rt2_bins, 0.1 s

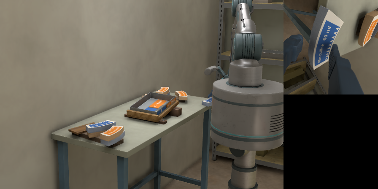R 512 -317 45, 70 4 -72, 69 25 68, 59. Camera -1168 1607 704, 75 -61 -25, -63 -77 1

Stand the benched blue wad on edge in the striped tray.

0 126 127 127 136 105 129 88
